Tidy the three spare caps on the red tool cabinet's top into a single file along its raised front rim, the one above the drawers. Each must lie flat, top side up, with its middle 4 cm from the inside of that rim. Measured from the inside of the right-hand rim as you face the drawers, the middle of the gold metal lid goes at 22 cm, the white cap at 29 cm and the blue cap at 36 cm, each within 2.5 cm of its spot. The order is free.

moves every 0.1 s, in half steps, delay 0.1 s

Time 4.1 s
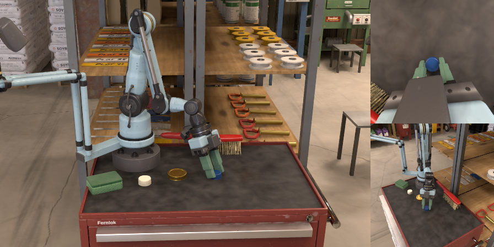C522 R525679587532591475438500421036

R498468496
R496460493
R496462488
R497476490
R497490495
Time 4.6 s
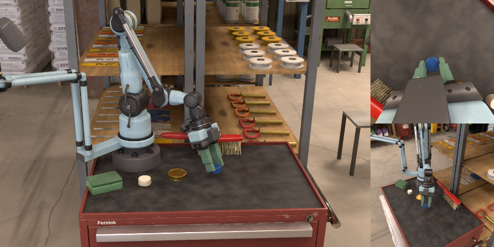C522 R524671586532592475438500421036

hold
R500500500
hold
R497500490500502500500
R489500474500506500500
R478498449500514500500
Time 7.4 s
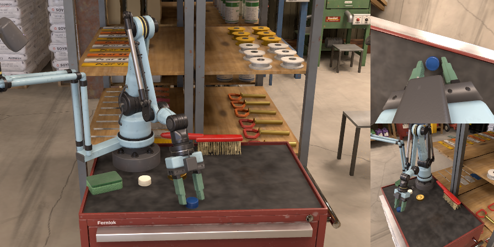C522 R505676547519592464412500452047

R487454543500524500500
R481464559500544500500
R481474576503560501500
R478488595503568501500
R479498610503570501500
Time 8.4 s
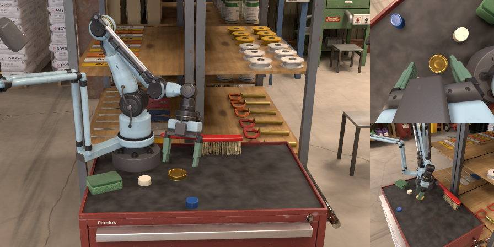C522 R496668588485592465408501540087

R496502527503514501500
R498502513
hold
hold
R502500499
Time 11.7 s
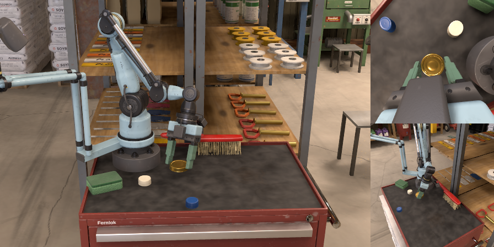C522 R496671586484593467410500544060

R560500446500470500500
R579498431500458500500
R592498420500450500500
R596498416499444498500
R599498417499444498500
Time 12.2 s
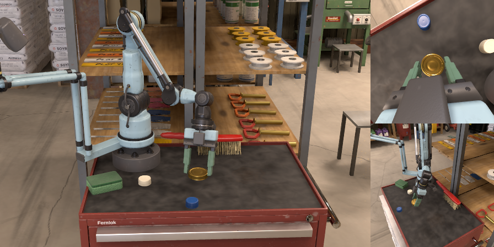C522 R515671569495593464401499511060

R599496417499442498500
R596498420499442498500
R585502426499446498500
R572514440500454500500
R555524455500464500500
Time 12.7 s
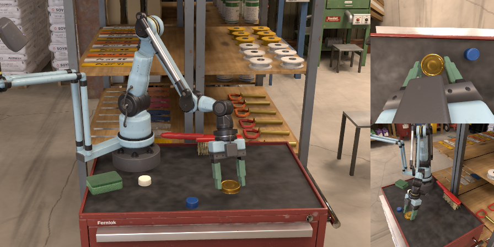C522 R538672549513593466407500463060

R532534474499478498500
R516536487
R504530495
R502518499500500500510
R500508500
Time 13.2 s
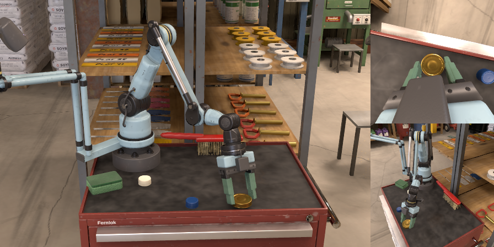C522 R541679547516593466410500457060

hold
hold
hold
hold
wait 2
R497484506
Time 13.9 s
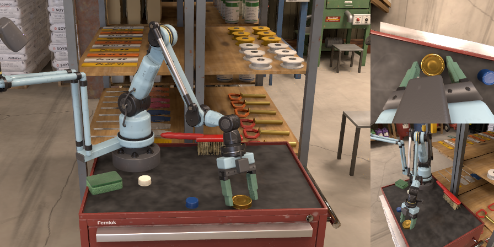C522 R541679547516593467410500457070

R493466513500500500495
R484452522500494500500
R476450524500488500500
R465452528500476500500
R453462527500464500500
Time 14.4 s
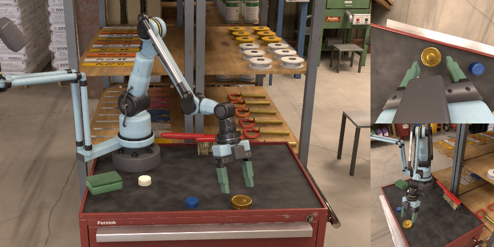C522 R535667552520593469415500447065

R440474527501452502500
R429484528501444502500
R415492531500440500500
R403498530500438500500
R398502529500438500500
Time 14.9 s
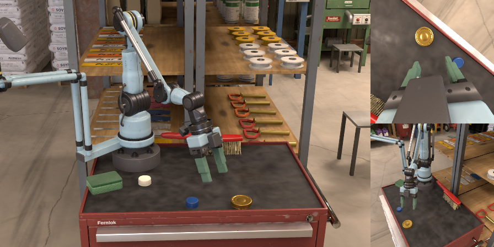C522 R517664559531593480445501417065

R395502528499436503500
R391500525499436503500
R387500525499436503500
R387500525501436502500
R382502530499436503500
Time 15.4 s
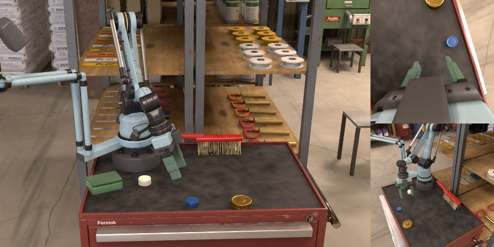C522 R491665566536593498495500400065

R384502538499442503500
R392506548501450502500
R418512545501460502500
R446518535502472504500
R473518521502484504500
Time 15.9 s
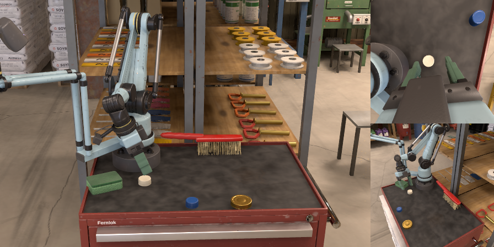C522 R469667575535593511533499406065

R489514510
R499508503
hold
hold
R500500500
hold
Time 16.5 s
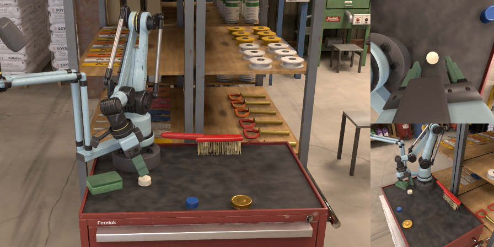C522 R468669577533593513536500407065

R503510501
R508526503
R513540502
R515546503
R513540502500500500486
R510526502
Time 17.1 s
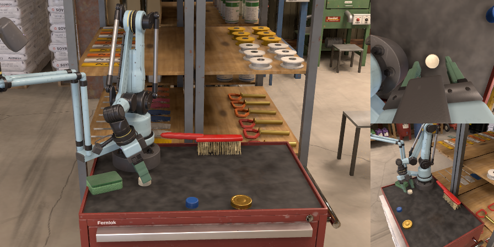C522 R470677577533593513536500407065

R505514502
hold
hold
hold
R500500500500500500460
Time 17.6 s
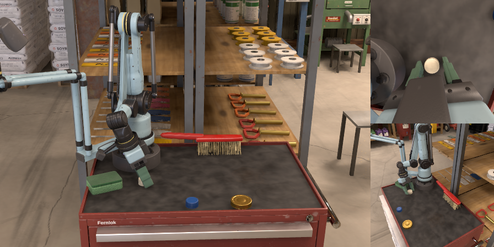C522 R471679578533593513536500407051

R500500500500500500460
R500500500500500500461
hold
R500490500
R501474497
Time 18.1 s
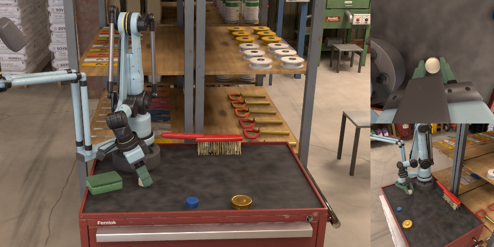C522 R471679578533593513536500407038

R505464497
R511460494
R512470496
R505484497
R502496499
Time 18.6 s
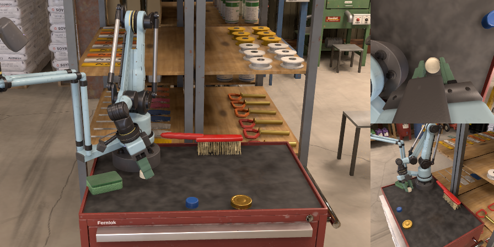C522 R473671577533593513536501407038

hold
hold
R517500489500502500500
R538498478500506500500
R567498460500510500500
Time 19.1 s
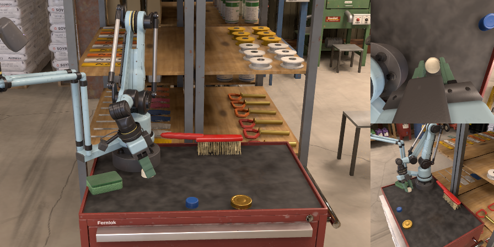C522 R476671575533593513534500406038

R590498448500514500500
R606498440499518498500
R609496441499520498500
R610496438499520498500
R608496439499518498500
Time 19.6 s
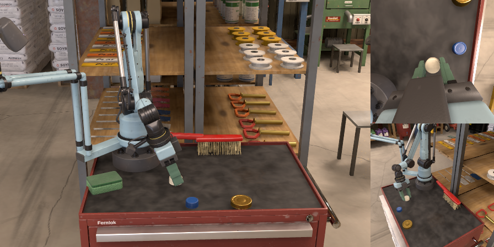C522 R503670559534594507519501402038

R605500438499520498500
R598504442499520498500
R580514454499516498500
R558524465499512498500
R534536478500508500500
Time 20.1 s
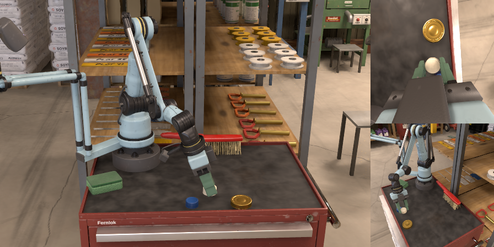C522 R522673549536593502507500400038

R517538489
R505530497
R502520499500500500510
hold
hold
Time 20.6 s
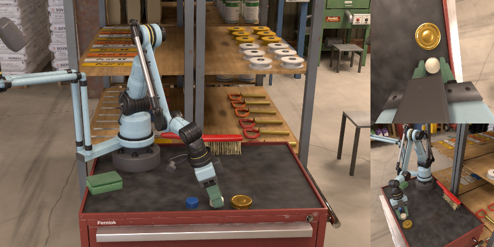C522 R524679547535593502505500400045

hold
hold
hold
R493482499
R484462499500500500540
R469432496500500500540
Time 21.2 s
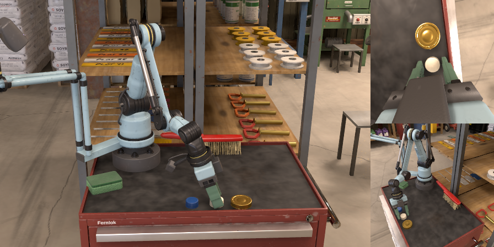C522 R523676547535594502505500400062

R460410492500500500532
R451398488
R448400487
R455422487
R469446492
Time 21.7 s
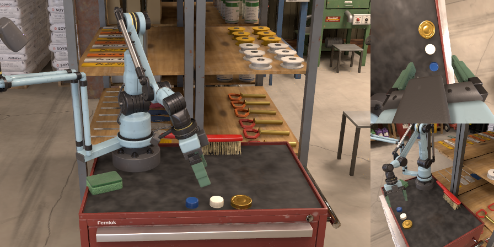C522 R511652544535594502505500400094

R484472495
hold
hold
hold
hold
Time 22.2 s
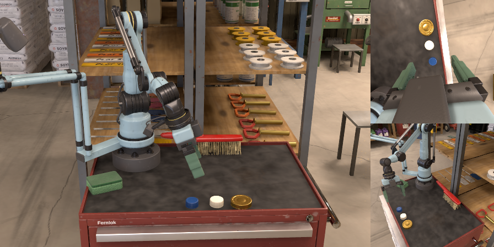C522 R509650544535594502505500400094

hold
hold
hold
hold
hold
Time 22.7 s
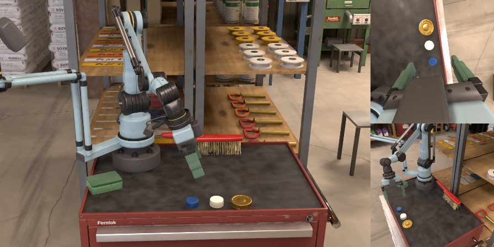C522 R510650544535594502505500400094

done
